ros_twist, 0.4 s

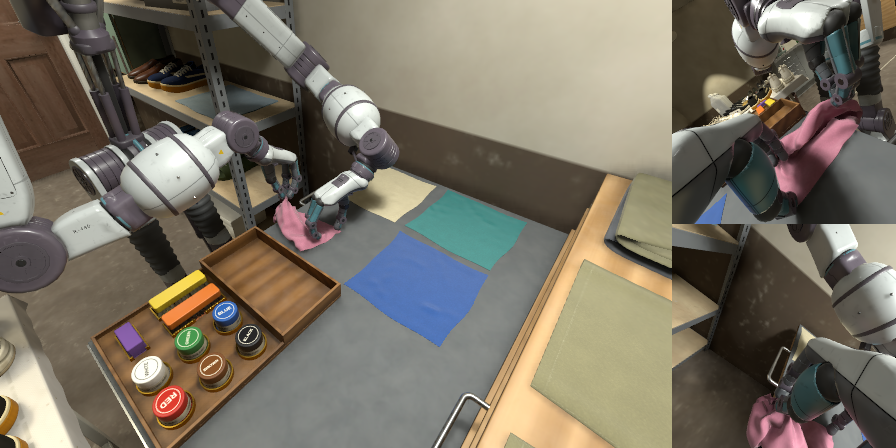R 272 190 74, 8 -2 -100, 21 98 -1, 0, tips 21 49 154, 30 65 155, 6 62 155. L 432 158 28, -7 -19 -98, 42 88 -20, 52, tips 20 -22 152, 30 -93 155, 6 -94 155. Base. Camera 804 -412 606, -39 66 -64, 87 50 -2

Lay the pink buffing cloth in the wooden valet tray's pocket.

right_twist: {linear: {x: 0.000, y: 0.000, z: 0.000}, angular: {x: 0.00, y: 0.00, z: 0.00}}
right_gripper: {position: 0.000}
right_thumb: {thumb_x: 0.000, thumb_y: 0.000, thumb_z: 0.000}
right_index: {index_x: 0.000, index_y: 0.000, index_z: 0.000}
right_middle: {middle_x: 0.000, middle_y: 0.000, middle_z: 0.000}
left_twist: {linear: {x: 0.011, y: 0.082, z: -0.004}, angular: {x: 0.00, y: -0.01, z: -0.05}}
left_gripper: {position: 0.041}
left_thumb: {thumb_x: 0.001, thumb_y: -0.027, thumb_z: -0.001}
left_index: {index_x: 0.000, index_y: 0.011, index_z: -0.001}
left_middle: {middle_x: 0.000, middle_y: 0.014, middle_z: -0.002}
cmd_vel: {linear: {x: 0.000, y: 0.000}, angular: {z: 0.000}}
